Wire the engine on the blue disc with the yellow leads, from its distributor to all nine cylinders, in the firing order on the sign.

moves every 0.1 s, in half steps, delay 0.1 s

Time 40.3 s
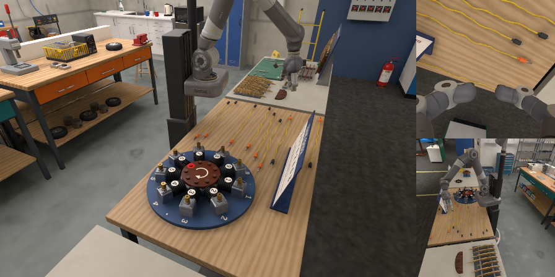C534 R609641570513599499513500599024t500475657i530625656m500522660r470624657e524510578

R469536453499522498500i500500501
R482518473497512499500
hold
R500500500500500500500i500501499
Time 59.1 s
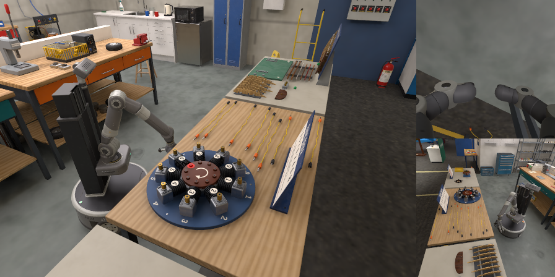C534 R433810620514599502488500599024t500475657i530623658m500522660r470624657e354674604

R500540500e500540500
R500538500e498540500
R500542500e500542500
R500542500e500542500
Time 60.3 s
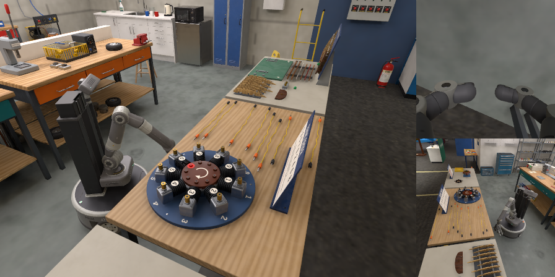C534 R433837620514599502488500599024t500475657i530623658m500522660r470624657e354701604

R500536500e496538500
R500528500e490538501
R500522498e492530501
R500516500e498518500
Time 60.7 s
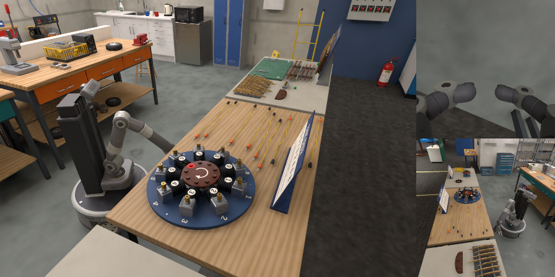C534 R433844620514599502488500599024t500475657i530623658m500522660r470624657e352709604

R500508500e502508498
hold
R500502500
hold
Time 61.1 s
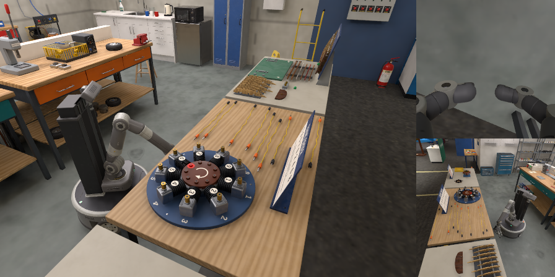C534 R433846620514599502488500599024t500475657i530623658m500522660r470624657e352710604

hold
R517518512500486502500
R537536526500472504500
R552552538500462504500
R561560545498454504500
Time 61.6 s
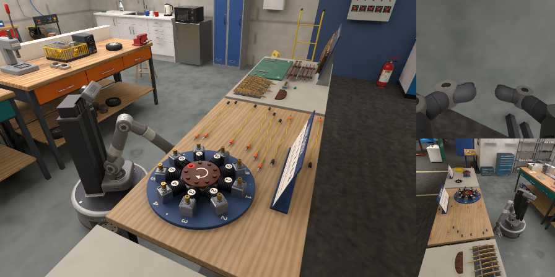C534 R438851624511599503474500597024t500475657i530623658m500522660r470625657e364715603

R565566548498450504500
R567566548498450504500
R569564548498450504500
R569564548498450504500
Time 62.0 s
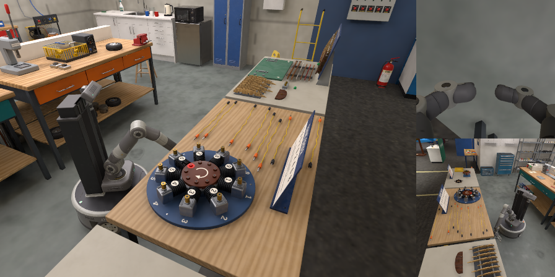C534 R453865634505600504440500580024t500475657i530623658m500522660r470625657e386730604

R567564548496450502500
R567566548496450500500
R567564548496450500500
R567562548496452502500
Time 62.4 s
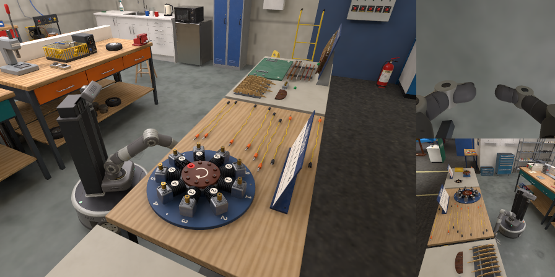C534 R468880645501600503414500551024t500475657i530623658m500522660r470625657e402750608

R556552541496460500500
R543542529496468498500
R524520517498482498500
R507506505
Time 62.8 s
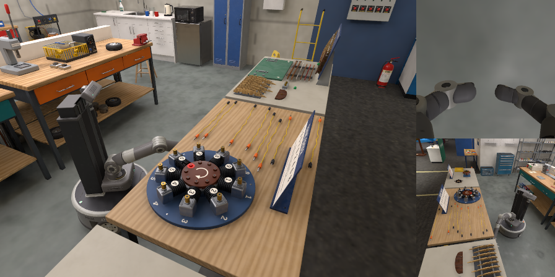C534 R479891653499600500403500524024t500475658i530623658m500522660r470625657e409764614

hold
hold
hold
B504500499
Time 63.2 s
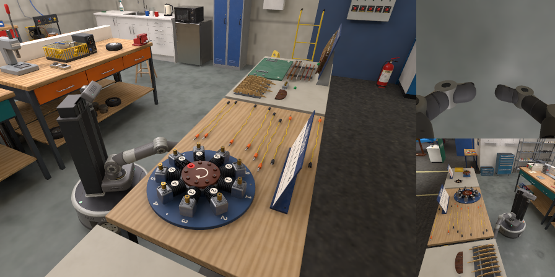C534 R479891653500600500403500524024t500475658i530623658m500522660r470625657e409764614

B510500497
B517500495
B524500493
B531500491
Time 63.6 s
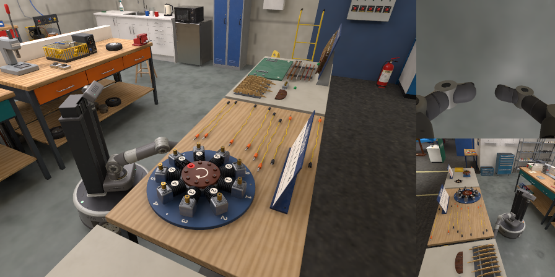C534 R485890652500600500403500525024t500475657i530623658m500522660r470625657e416764613

B537500489
B543499488
B548499487
B553499487
